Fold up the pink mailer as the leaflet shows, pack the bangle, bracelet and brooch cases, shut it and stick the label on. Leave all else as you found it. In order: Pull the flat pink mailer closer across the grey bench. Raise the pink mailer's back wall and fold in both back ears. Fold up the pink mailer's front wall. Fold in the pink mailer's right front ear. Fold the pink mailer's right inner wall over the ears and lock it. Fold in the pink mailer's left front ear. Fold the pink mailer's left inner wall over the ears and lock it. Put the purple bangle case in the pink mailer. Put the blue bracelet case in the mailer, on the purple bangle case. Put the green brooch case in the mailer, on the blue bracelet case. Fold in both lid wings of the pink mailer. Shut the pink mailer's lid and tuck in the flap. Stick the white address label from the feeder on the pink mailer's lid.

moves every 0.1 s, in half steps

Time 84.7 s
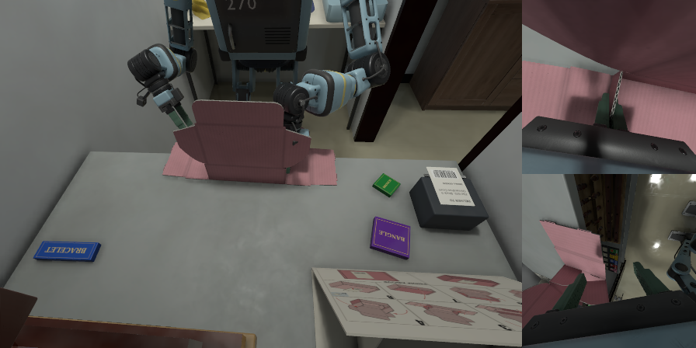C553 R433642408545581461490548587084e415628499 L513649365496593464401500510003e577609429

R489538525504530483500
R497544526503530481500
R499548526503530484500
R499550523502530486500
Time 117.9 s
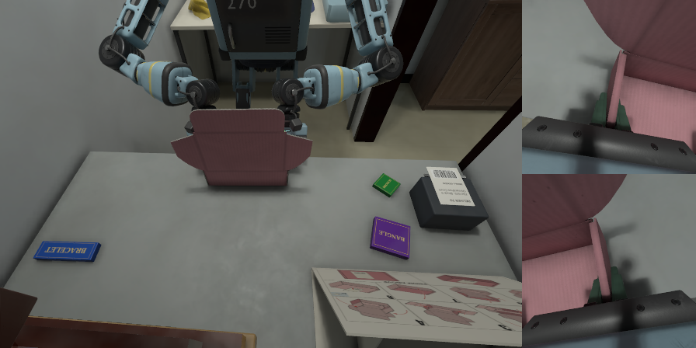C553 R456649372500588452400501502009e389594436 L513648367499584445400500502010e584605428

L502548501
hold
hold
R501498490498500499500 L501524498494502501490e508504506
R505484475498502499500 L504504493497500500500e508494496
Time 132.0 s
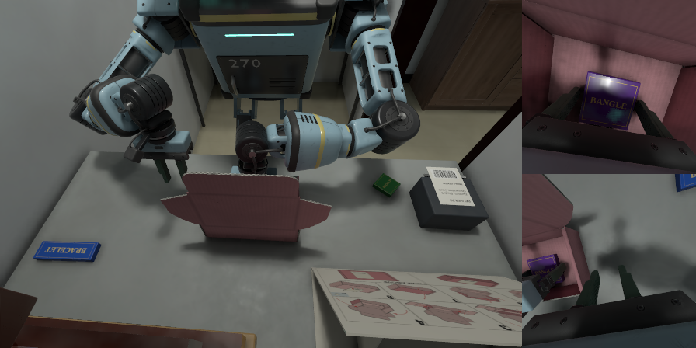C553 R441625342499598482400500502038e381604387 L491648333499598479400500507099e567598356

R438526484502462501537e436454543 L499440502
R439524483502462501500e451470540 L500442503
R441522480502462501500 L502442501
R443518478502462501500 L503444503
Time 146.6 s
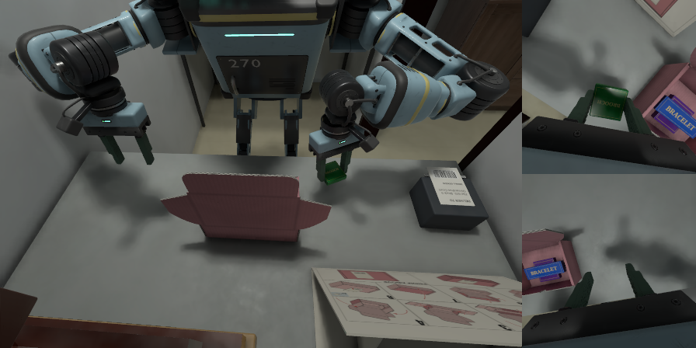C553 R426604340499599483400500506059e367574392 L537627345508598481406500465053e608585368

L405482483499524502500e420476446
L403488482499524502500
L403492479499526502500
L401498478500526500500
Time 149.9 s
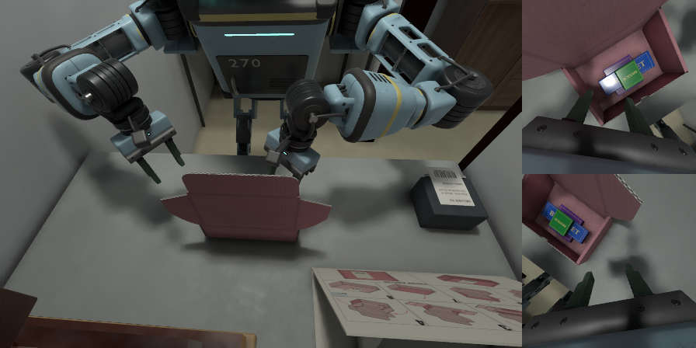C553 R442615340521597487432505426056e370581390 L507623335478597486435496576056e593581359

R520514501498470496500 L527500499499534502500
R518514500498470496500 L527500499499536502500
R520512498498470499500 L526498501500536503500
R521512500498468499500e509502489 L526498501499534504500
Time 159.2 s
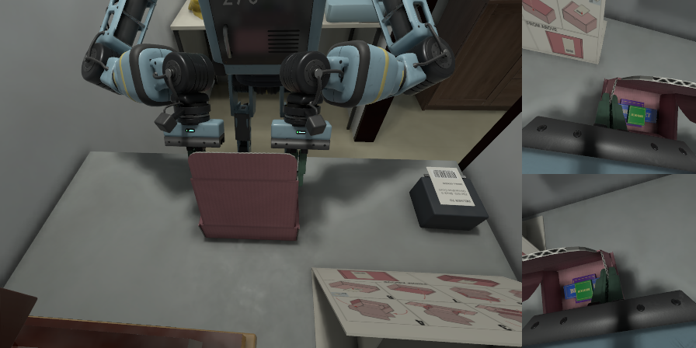C553 R462610330496586449401501510002e401582397 L515609326498585448400500504002e585579384

R512510510485528493500 L488512514489472509500
R513512513481522495500 L490516515485478508500
R509518518474512499500 L493522520476488506500
R505524522468504504500 L498528524471496504500
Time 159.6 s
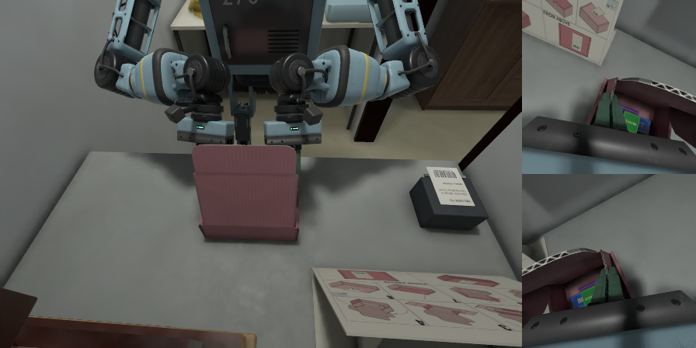C553 R464612333489577437404508527002e404588402 L514612329503577436401493487002e583585387

R504528524465500505500 L499532526466500503500
R503530521465498505500 L499534523466502503500
R502532520466496506500e485520534 L500534521467502501500e520524532
R502532520467496509500e487518531 L502534520469504500500e517520530
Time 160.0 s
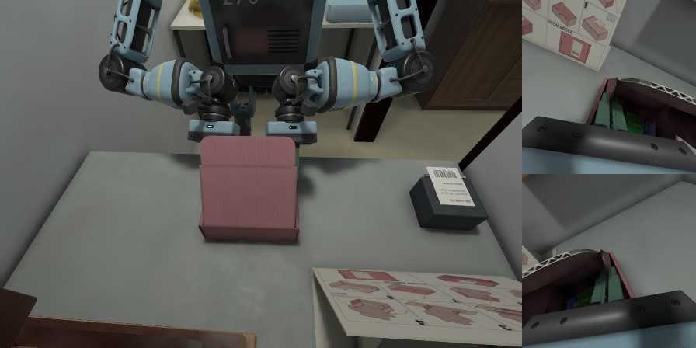C553 R465618338488556418404513523002e400594411 L514618335502556417401488490002e588592395

R500532516467492511500e490516531 L503534515470508496500e517518530
R497532513469490516500e490512528 L504536514468512491500e515514526
R495532512469488518500e491510524 L504536514469514487500
R497530510473488519500e495508519 L505532512472512487500
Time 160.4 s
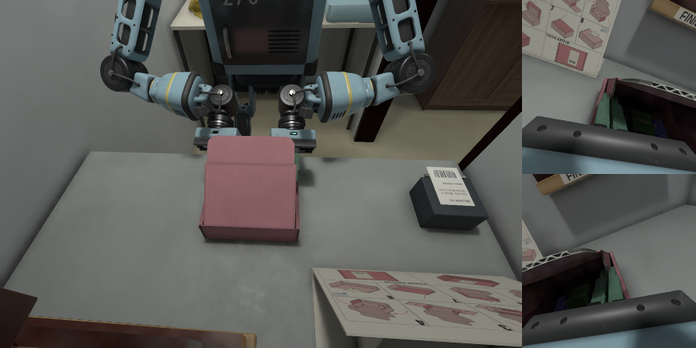C553 R464625342490533406401509513002e397597417 L515624338498532405400492500002e591595401

R499518504484494513500e499504510 L502522507484508492500
L499510504
R501500498500500503500
hold
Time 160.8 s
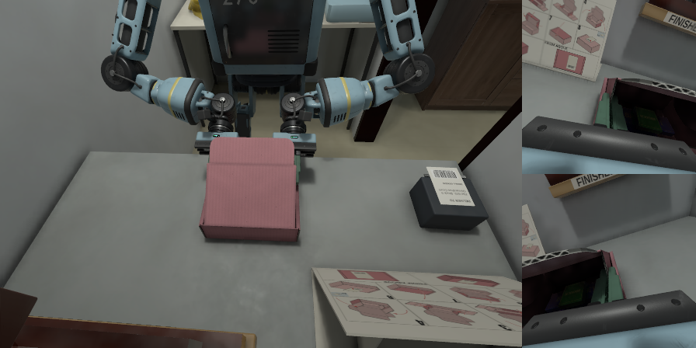C553 R464627343492525404401505510002e397597419 L516626338496525403400495503002e592596403

R501500498502500501526
hold
hold
hold
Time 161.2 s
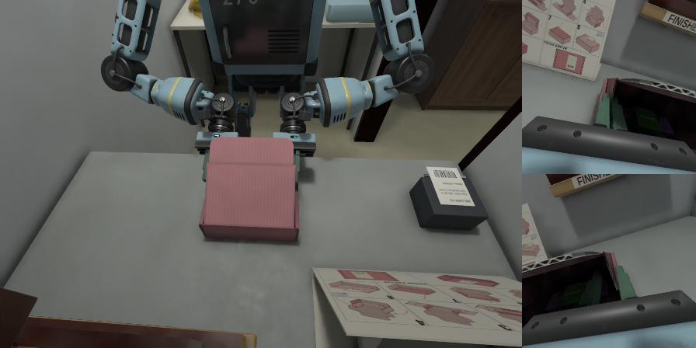C553 R464627343492526404401505509028e397597418 L515626339495525403400496504002e592596403

R498500506
R495492537500500503500
R492484566503498505500
R483484551515498507500e471490512
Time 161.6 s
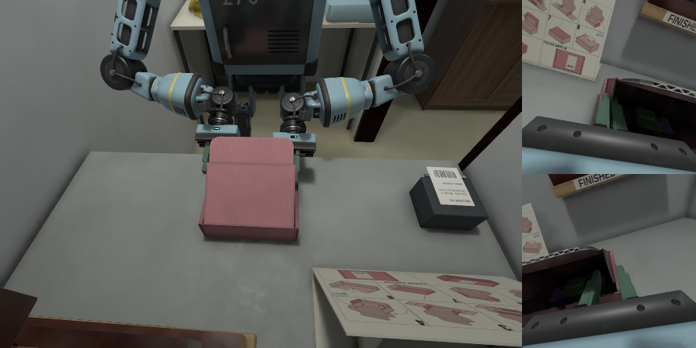C553 R463626350492527404400502509028e394598422 L515626339495525403400496504002e592596403

R479488519526500509500e475480492
R477490502532502509500e482478485
R477488499534502510500
R474488499534500510500
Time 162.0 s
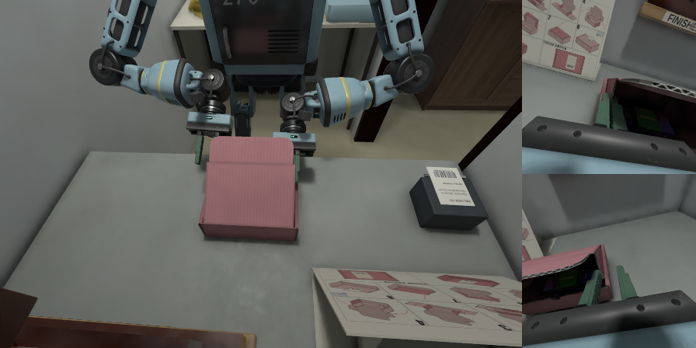C553 R458623353489547412401494509028e389593420 L515626339495525403400496504002e592596403

R476486498532500509472
R479476490532502506500
R486462483533502501500
R496446473532502493500e501464452
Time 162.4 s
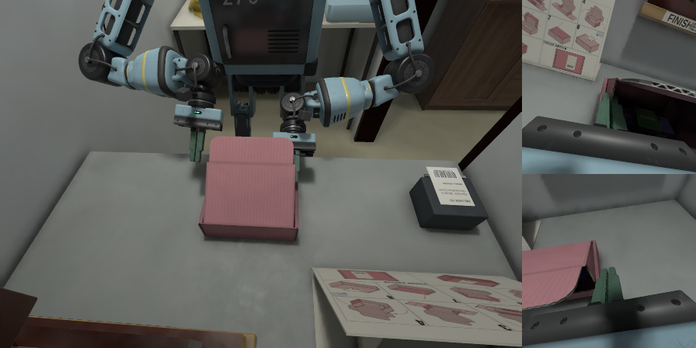C553 R454617351487566426401487507000e388588414 L515626339495525403400496504002e592596403

R508440465532502490500
R532460456533502489500
R554488451532502487500
R567506451532502487500
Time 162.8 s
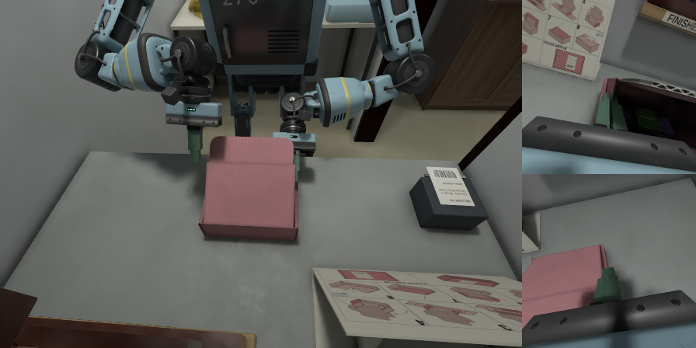C553 R460609342492583445400494506000e396583401 L515626339495525403400496504002e592596403

R568516456530502489500
R549528479521500491500
R525538505509500495500
R508528509
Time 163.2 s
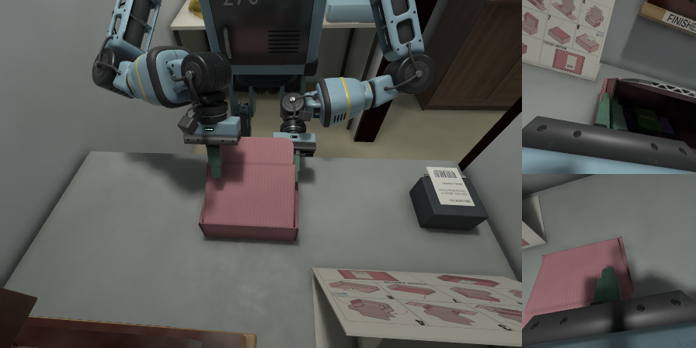C553 R471614337497591459400500506000e407584396 L515627339495525403400496504002e592596403

R502510504500500500500
hold
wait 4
R499500502
hold
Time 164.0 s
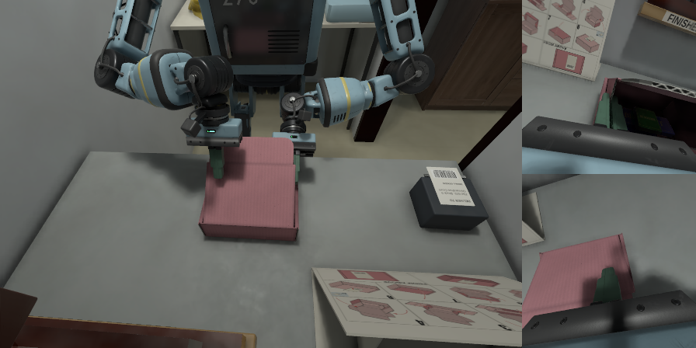C553 R471616338497591459400500506000e407585396 L515627339495525403400496504002e592596403

hold
hold
L501504498503500500526
hold
hold
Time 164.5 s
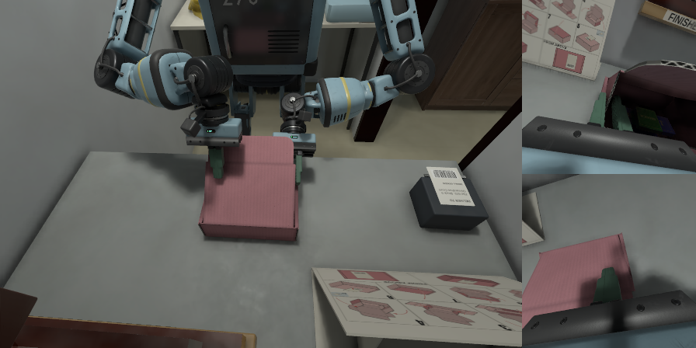C553 R471616338497591459400500506000e407585396 L515627339495526403400496504020e592596403

hold
hold
hold
L505496522
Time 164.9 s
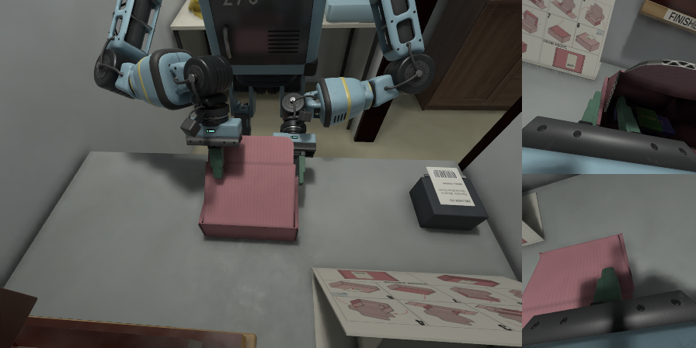C553 R471615338497591459400500506000e407585396 L515627339495526403400496504028e592596403

L513488563500504497500
L537486568
L574488533e572470523
L583490494501506498506e583446510
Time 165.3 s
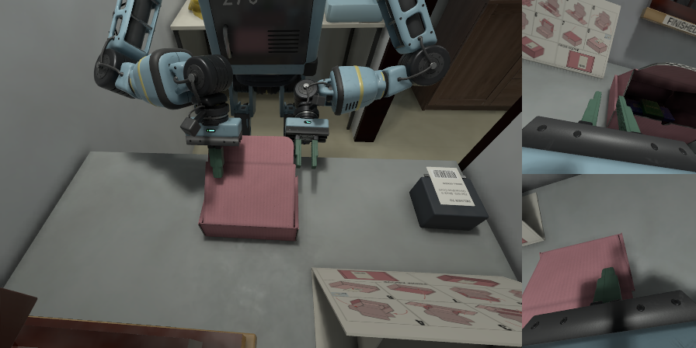C553 R471615338497591459400500506000e407585396 L527624349493526404400497506028e602594408

L563492472508518496500
L541494461515526494512
L526492454516530493500
L519492453518532494507
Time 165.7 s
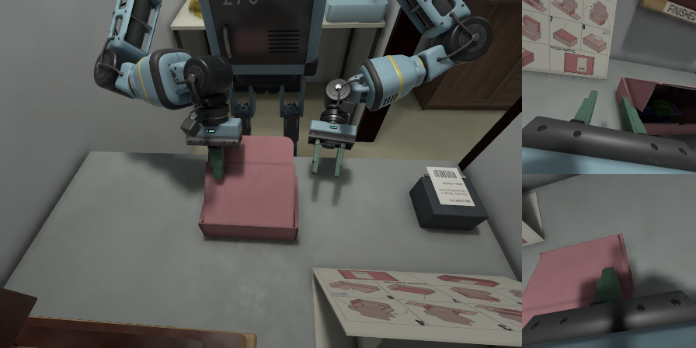C553 R471615338497591459400500506000e407585396 L535622340476537410403500526048e617579408

L516494453518532494500
R502512507500502500500 L512494455517530496507
R502532520500504500500e495512512 L506496455517532496500
R501548527 L496500458518532494534
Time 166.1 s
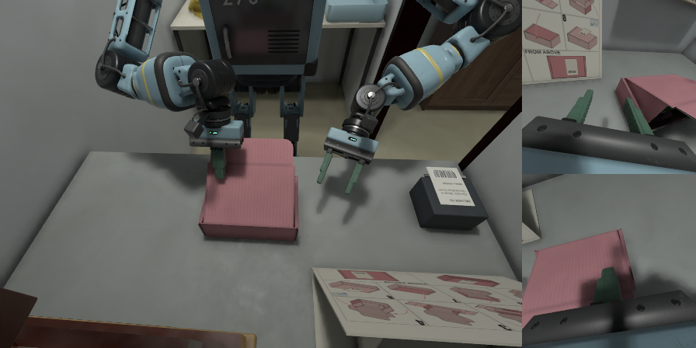C553 R471620340496591459400500508000e407586398 L537621330458549424412499548062e623566404

R499552523 L487500460518532494500
R500554516 L478504464518532494500e478436440
R499558510 L473508464518532494500
R499544504 L466510466518532494500
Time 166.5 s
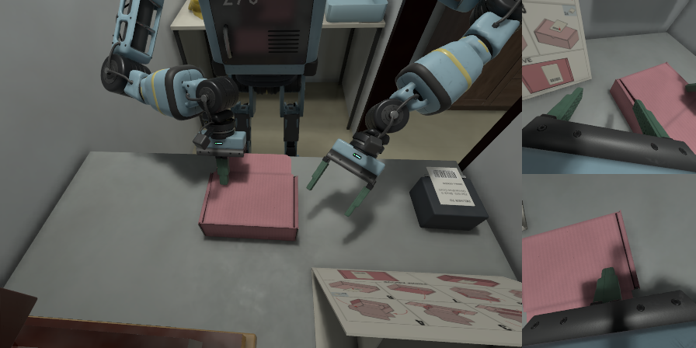C553 R471632344496591459400500508000e406590402 L532623322443560444427495568090e619552392

R499522502 L461510465518530494500
L461510465518530494500
L464512465516530493500
L465508460516530493500e375438437
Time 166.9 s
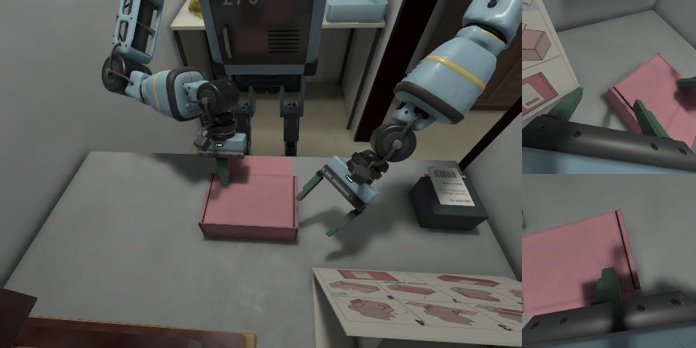C553 R471632344497591458400500508000e406591403 L523625314436569466444488582090e598534374

L463508464516532493500e391482456
L471508476515524494500e428508477
L486506491508510496500e469508490
L498502499e494502498
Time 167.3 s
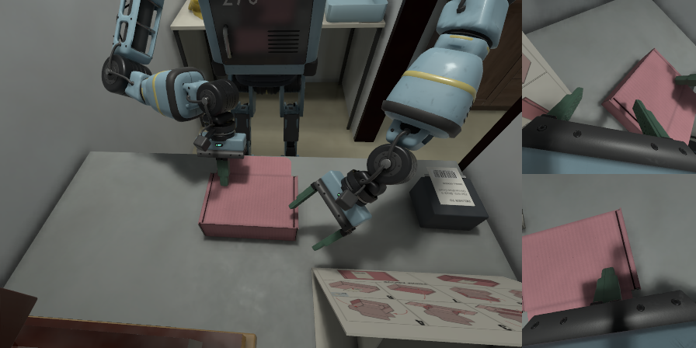C553 R471632344497591458400500508000e406591403 L518627310434573482456482588090e581532367

Le502500501
L501498498500500500500
hold
hold
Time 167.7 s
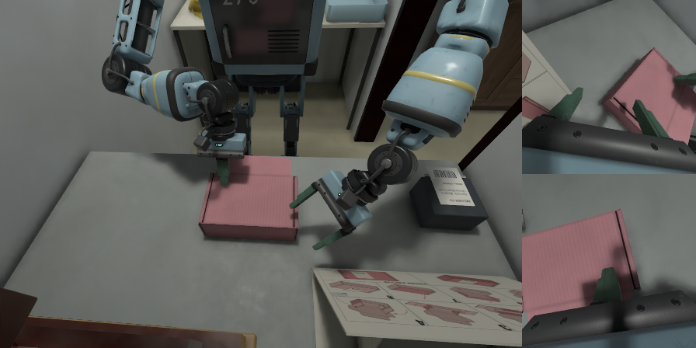C553 R471632344497591458400500508000e406591403 L518626310434573482456482588090e581532368

L467510511e494512498
L438520524e485522496
L434524529500502500500e481524495
L448520524e483518496
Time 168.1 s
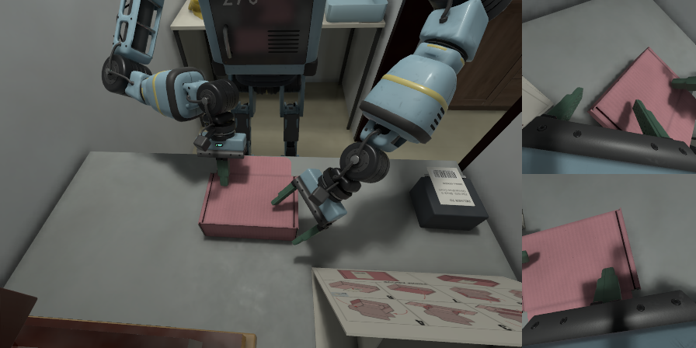C553 R471632344497591458400500508000e406591403 L507631315434573482457482588090e578536367

L467522524e488516498
R503504503 L481520520e494514501
R517480511503502500500 Le499508502
R538458524 L495508506
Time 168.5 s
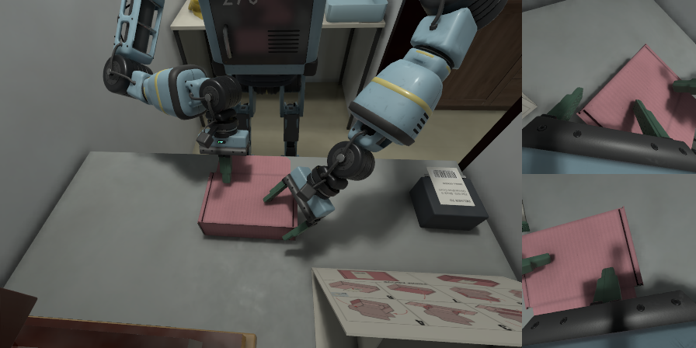C553 R474629346496591460400500509000e407591403 L503633318434573482457482588090e577538367

R560464534503500500500
R578490547506500499500
R584504552506500499500e569514490
R584506552506500499500e570512494
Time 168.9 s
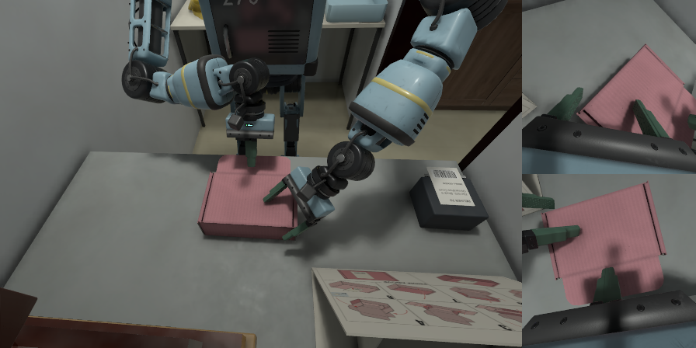C553 R491627356496593463400500509000e420593400 L503633318434573482457482588089e577538367

R584504552506502499500e575512500
R578508550506502499500
R548530533511500499500
R515546510517500498500
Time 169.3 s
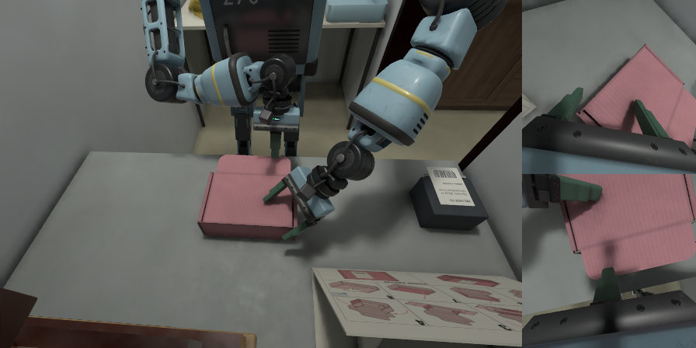C553 R504631364496595469400499510000e434596401 L503633318434573482457482588090e577538367

R498548499518500497500
R498544496518498497500
R498542499
R499542502
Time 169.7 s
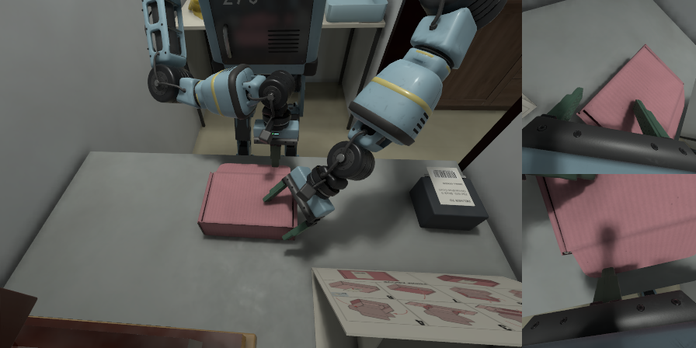C553 R504639364498598478400500509000e434597403 L503633318434573483457482588090e577538367

R499538507
R498530509
R497524503
R495522493
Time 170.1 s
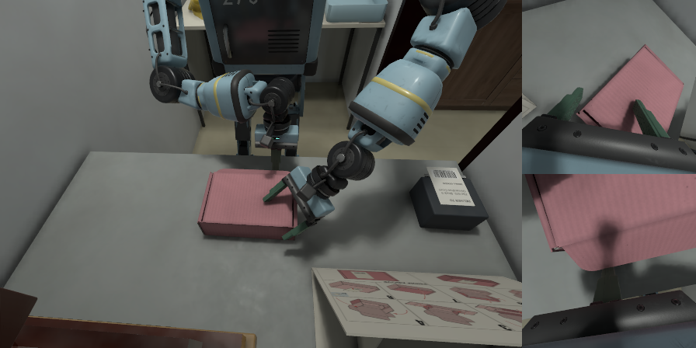C553 R505644365498598478400500509000e434599405 L503633318434573483457482588090e577538367

R493522489
R495520488
R496508489
R496500489 L499508502501500498500
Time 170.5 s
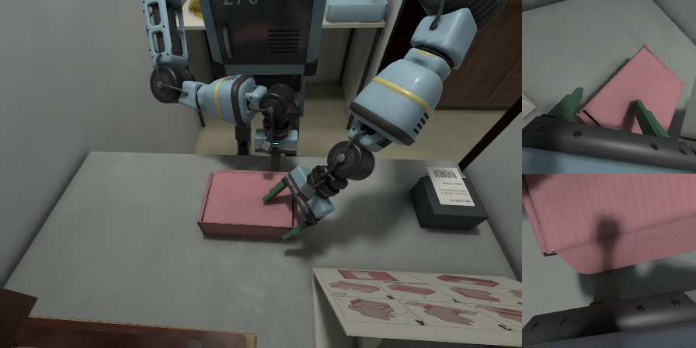C553 R504647364498598479400500509000e435599405 L503633318433573483457481588090e577538367

R495490481 L500504500513498503500
R496478471e500484479 L500500497526496509500e494516501
R496464471 L498494496532494514500e500528503
R496456473 L500494500535494514500e502536504
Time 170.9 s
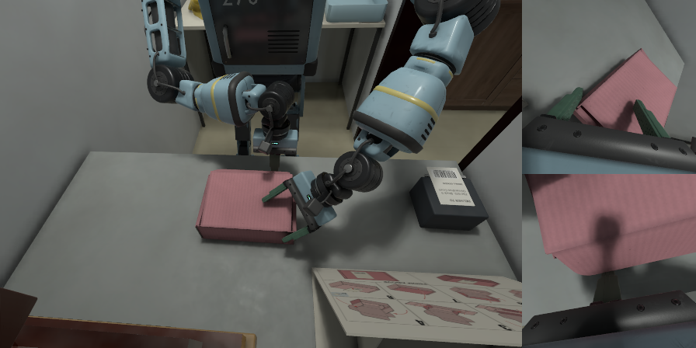C553 R503642360498598479400500509000e434597402 L503631317428569494456462581091e576541367

R498454475 L499492502536494517500
R498458475 L499492502536492517500e502546507
R497458472 L497494500534492518500e502552510
R499462473 L500494500533492517500
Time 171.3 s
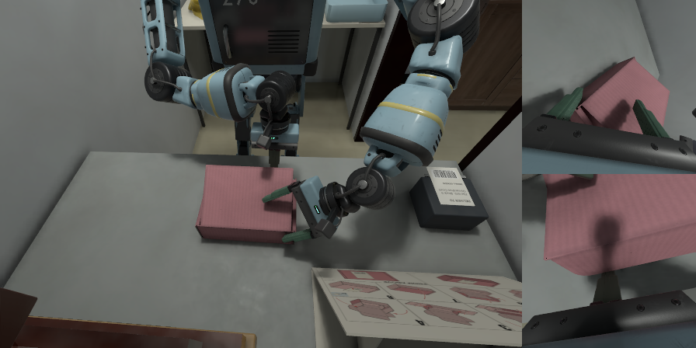C553 R503633355498598479400500509000e435593398 L503629315420560505458438567090e576550368

R500476482 L500498503522494511500
R499490492
L498502506
hold
R498498493
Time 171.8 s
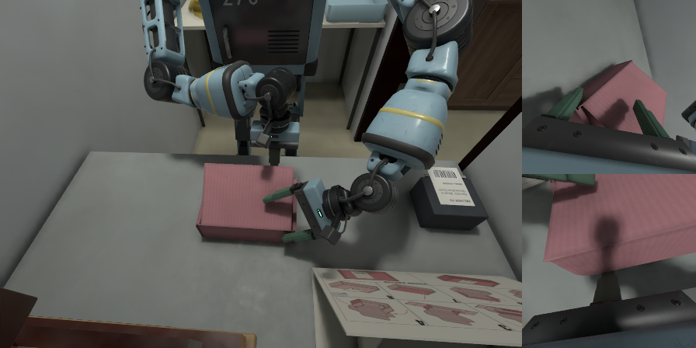C553 R503631354498598479400500509000e436592396 L503628315419558507458434562090e575553368

R495498475
R491498458
R489506457497502500500
R491516464494502501500 L499504504500502500500
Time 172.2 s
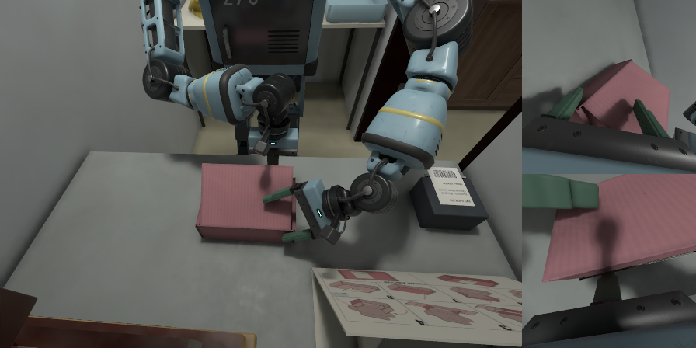C553 R502631347498598479400500510000e436590395 L503628316418557507458433562090e575553368

R494526479492500501500 L499508507488504493500
R496532492492500501500 L501512508476508485500
R498534496494500501500 L504514508471510481500
R498526499494500501500 L504516508471508481500
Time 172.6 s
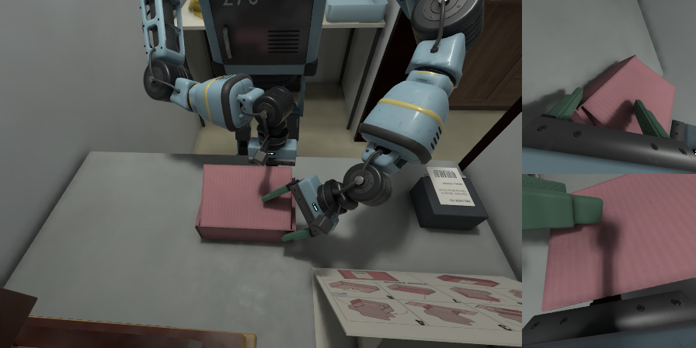C553 R501638345497597474400500509000e436592396 L503629316424565501456447573090e578548368

R501492506 L502516507479506488500
R502456517 L502512507488504493500
R498434522498500499500e486488488 L503512505490504494500
R490424521497500500500e482484487 L502512504490504494500
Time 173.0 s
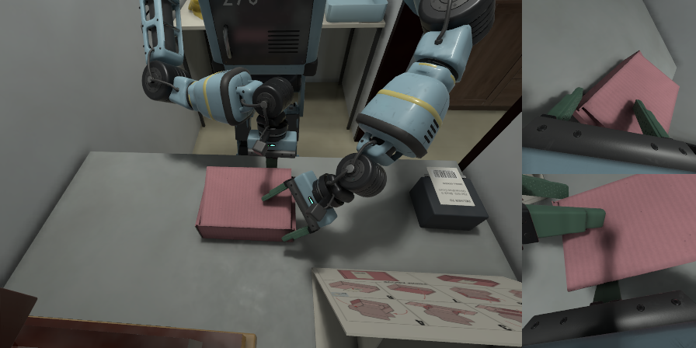C553 R501631348497596472400500509000e434591396 L503631317428569495456459580090e579545368

R474418515494500501500e477484486 L502510504
R459422502494502501500e468482486
R444462477
R438506456
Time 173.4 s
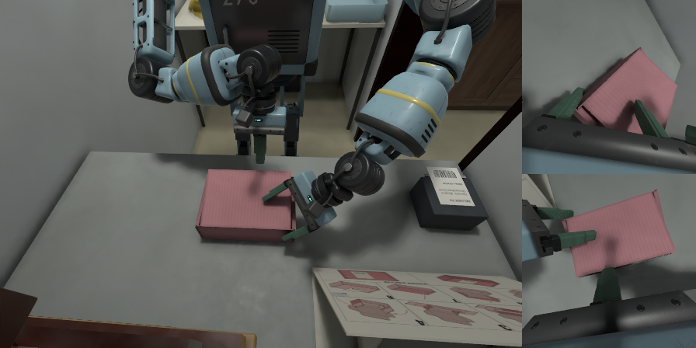C553 R493617348497595469400500510000e427588393 L503632318428570494456461581090e579545368

R457544464500500500500
R482562485
R497558497
R502546501
